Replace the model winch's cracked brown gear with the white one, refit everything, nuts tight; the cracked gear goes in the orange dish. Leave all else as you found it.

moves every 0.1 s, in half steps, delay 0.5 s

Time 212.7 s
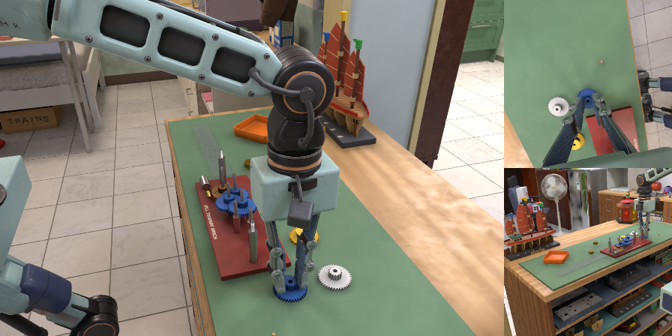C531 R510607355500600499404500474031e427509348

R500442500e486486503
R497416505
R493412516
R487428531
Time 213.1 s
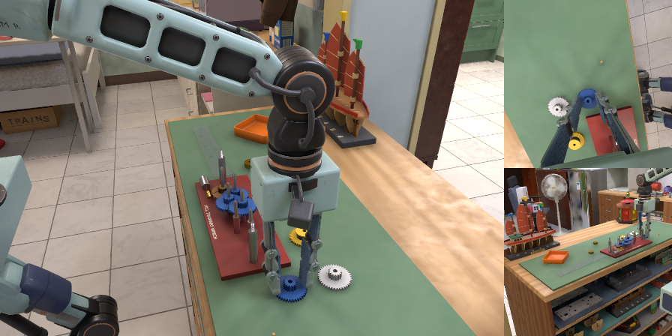C531 R510606355500600499404500474035e427509348

R476458549
R466484571
R458496591
R455500598
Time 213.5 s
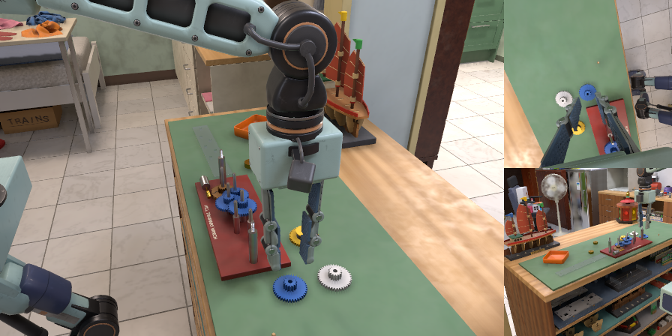C531 R510590356501600499404501474035e423503350

R456500595e479472528
R461500586
R468500567
R478500547
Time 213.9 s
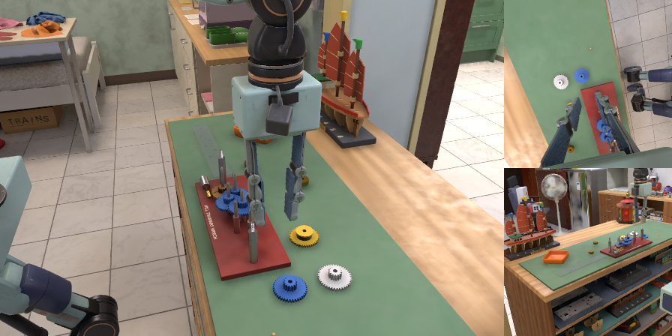C531 R503585371501600499404500474035e418496356

R489500526
hold
hold
hold
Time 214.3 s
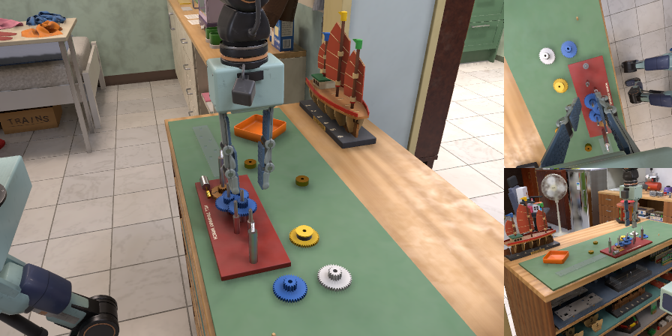C531 R494585389501600499404500474035e414490363

hold
R498516500
R498536500
R500550500
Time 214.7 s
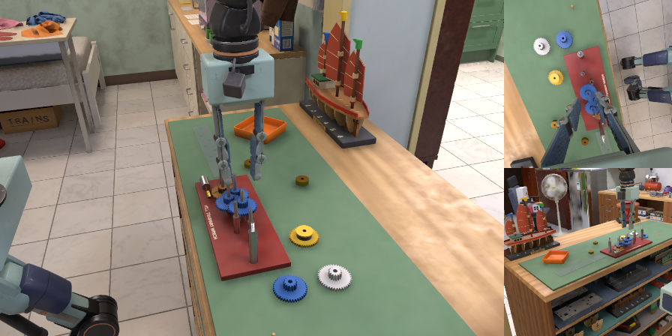C531 R493585392500600499404500474035e413489364

R500552500
R500540500
R500524500
R500510500
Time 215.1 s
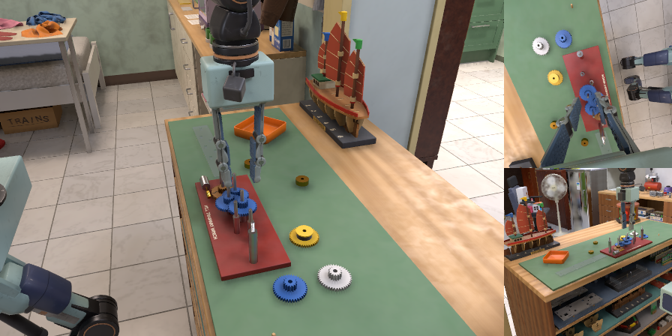C531 R492589393500600499404500474035e414490364

hold
hold
R500500500500500500474
hold
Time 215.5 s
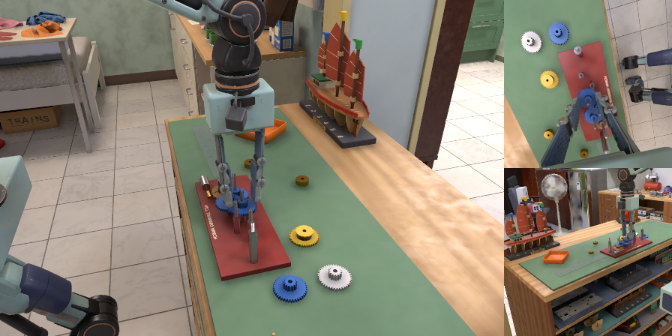C531 R492597392500600500404500474035e417492363

hold
hold
hold
hold
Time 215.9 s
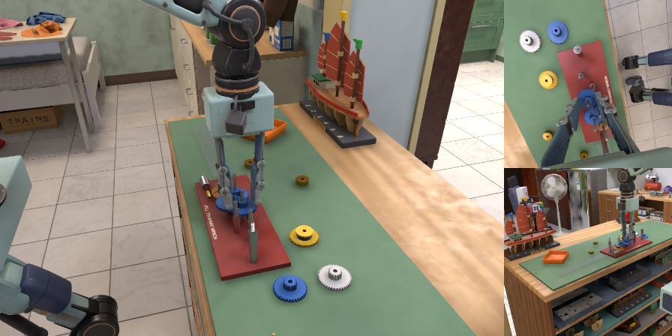C531 R492598393500600500404500474034e418493363

hold
hold
R500480500
R500460500
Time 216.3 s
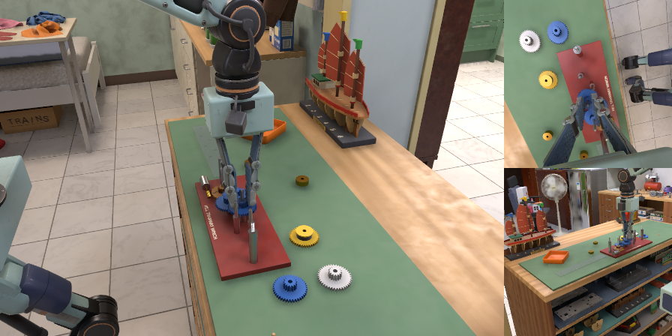C531 R492598393500600500404500474017e418493363

R500440500
R506436501
R534442508
R562462515
R579498522e572550503
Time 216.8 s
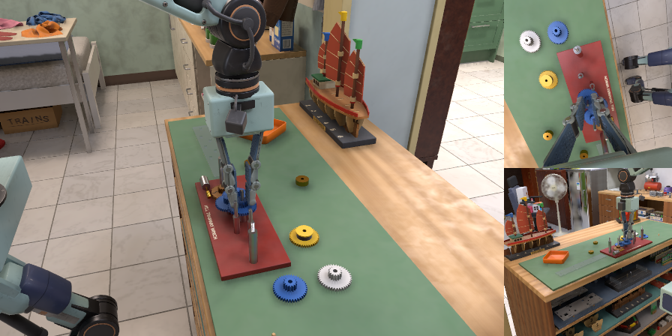C531 R492595393500600500404500474016e416491363

R579534522
R560572515
R538594509
R517594505
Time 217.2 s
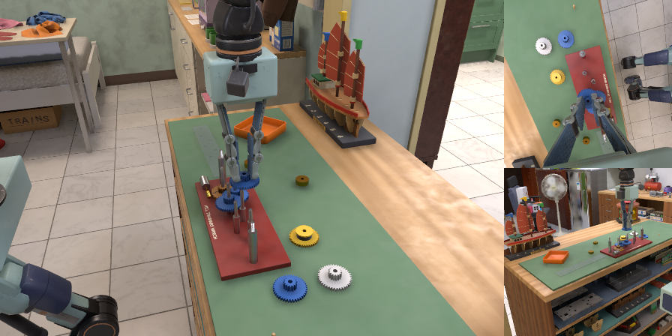C531 R497582394500600500404500474016e418492365

R507578503
R500552500
R500530500
R500514500
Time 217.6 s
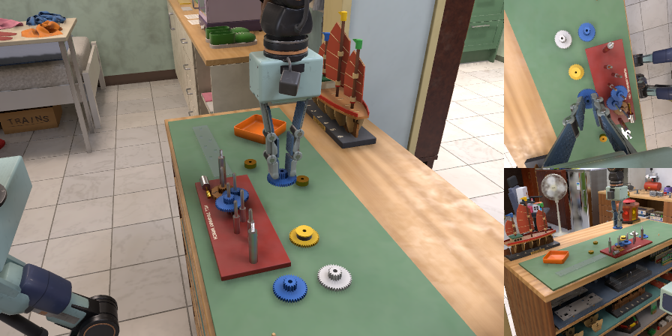C531 R511591398499600499404499474016e433504366

hold
hold
R500500500500500500518
hold
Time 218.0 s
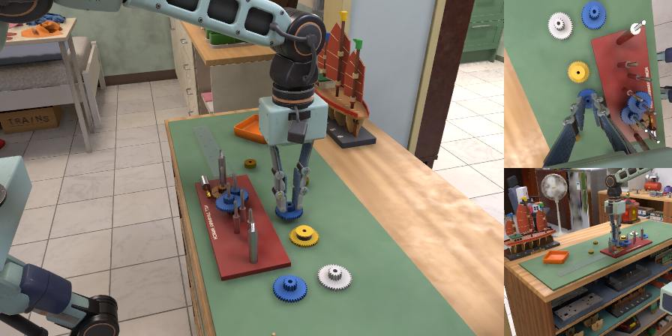C531 R513606398500600500404500474016e436508366

hold
hold
R500496500
R500480500
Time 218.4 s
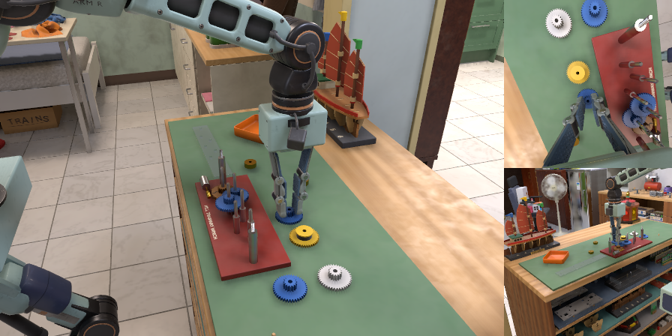C531 R513607398500600500404500474017e436508366

R498456500
R488426500
R474410501e461460497
R445420500
